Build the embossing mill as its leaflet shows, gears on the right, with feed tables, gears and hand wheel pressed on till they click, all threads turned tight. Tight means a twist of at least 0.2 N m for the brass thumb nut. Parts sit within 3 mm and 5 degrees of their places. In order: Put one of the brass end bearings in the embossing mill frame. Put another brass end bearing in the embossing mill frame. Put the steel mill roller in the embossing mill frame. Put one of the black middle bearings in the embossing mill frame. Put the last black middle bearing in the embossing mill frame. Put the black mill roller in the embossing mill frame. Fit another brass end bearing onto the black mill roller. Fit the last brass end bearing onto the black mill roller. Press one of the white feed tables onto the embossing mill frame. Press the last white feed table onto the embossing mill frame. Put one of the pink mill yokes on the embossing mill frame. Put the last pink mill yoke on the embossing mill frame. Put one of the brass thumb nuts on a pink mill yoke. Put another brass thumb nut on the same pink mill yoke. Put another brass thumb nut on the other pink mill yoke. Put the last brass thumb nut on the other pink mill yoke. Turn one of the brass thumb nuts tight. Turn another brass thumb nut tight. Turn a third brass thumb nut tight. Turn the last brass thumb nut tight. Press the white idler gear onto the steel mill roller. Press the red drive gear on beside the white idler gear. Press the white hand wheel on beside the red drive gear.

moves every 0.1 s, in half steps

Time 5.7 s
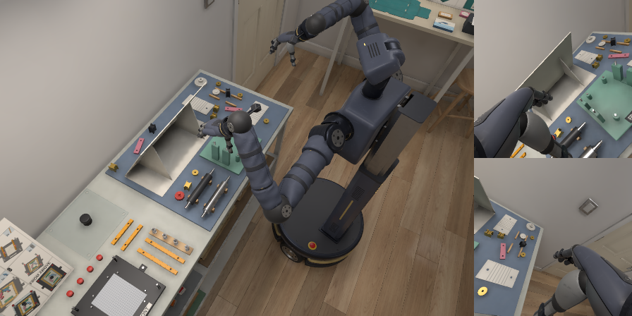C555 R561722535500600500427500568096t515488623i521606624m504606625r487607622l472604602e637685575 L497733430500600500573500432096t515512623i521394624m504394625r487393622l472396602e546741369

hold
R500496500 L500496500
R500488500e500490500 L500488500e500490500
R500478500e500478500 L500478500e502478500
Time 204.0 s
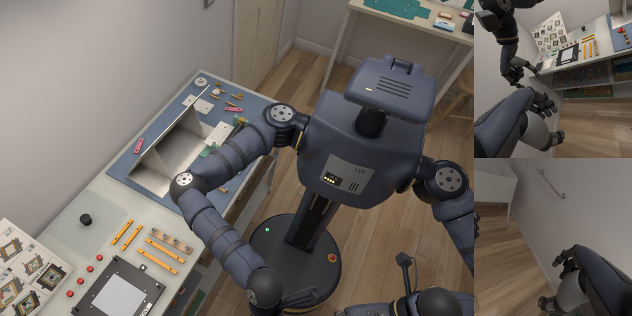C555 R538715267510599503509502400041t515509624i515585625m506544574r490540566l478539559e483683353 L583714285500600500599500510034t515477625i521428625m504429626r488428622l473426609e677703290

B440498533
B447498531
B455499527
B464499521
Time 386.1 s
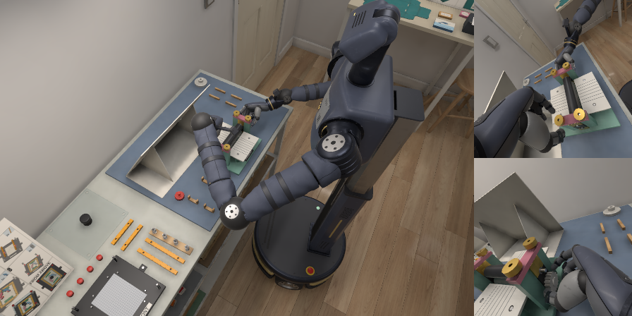C555 R524783494454550426415499553025t512521623i516578625m506545565r490542557l478541552e645748527 L493748447500600500479500402019t517476624i515428625m507456574r490460566l479461559e512717352

Rt502490501i499503500m500498507r500498507l501497504 L452420472500464500500
R506502510t502497501i499499500m500500507l501499505 L451420470500464500500t499499500
R518502527501500497500m500500505 L451418470500462500500i500501500
R521482535505496496500r500500502l500500503 L454420471500464500500
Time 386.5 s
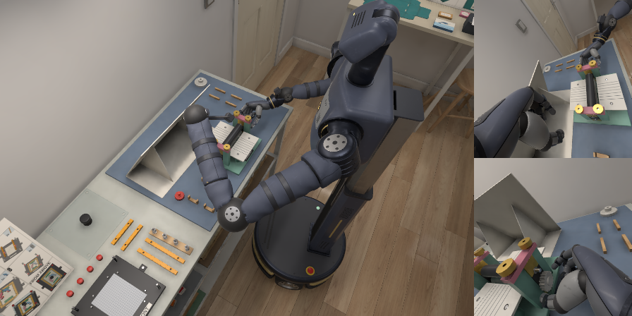C555 R526783498455551427415500553031t514515624i515578625m506543573r490541564l479540557e646746530 L483731441500600500507500400018t515476624i515430625m507456574r490460566l479461559e511708348

R518448534509488496500r500500502 L456426472500466500500e493458488
R509420522513482495500l500500502 L463440478500472500500e494462490
R501402508518478491500r500500501 L472458485500480500500
R488402492520476492500 L484478492500488500500
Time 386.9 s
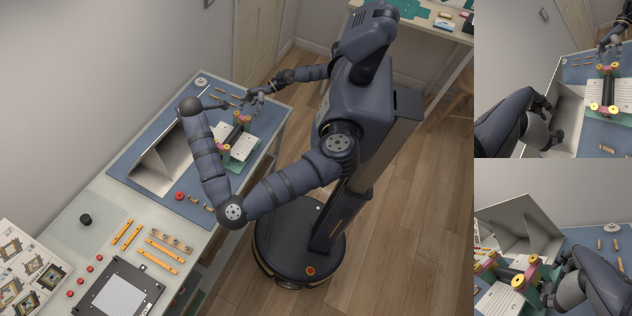C555 R528768502465559427410499543031t515515624i515578625m506543574r490541565l478539559e645737542 L476720437500600500524500403018t515476624i515430625m507456574r490460566l479461559e509701346

R481414480523474493500 L493492494
R475436469524472495500 L499500498
R467456462526472496500
R461472453526472500500
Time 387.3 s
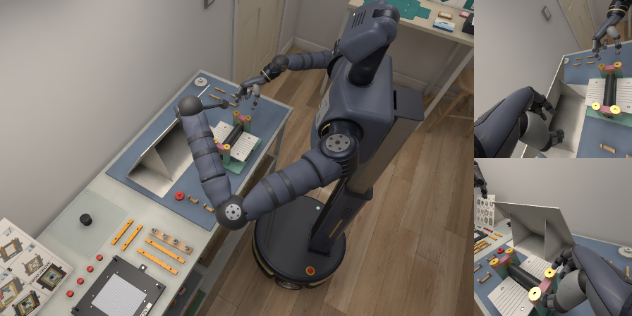C555 R522754495484575435402497521031t515515624i515578625m506543574r490541566l478539559e630735552 L475719437500600500526500403018t515476624i515430625m507456574r490460566l479461559e509700345

R459480447524472501500
R457488442526474500500
R454494441527474502500
R454496439525474503500
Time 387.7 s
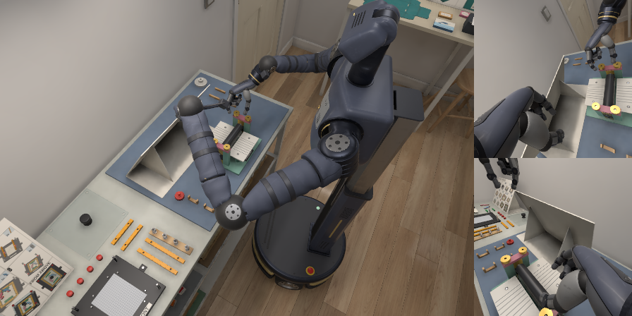C555 R513752483495586449400494500031t515515624i515578625m506543574r490541566l478539559e607740550 L475719437500600500526500403018t515476624i515430625m507456574r490460566l479461559e509700345

R454498439525474503500
R455498438525474503500
R455500438526472505500
R455502438526472505500
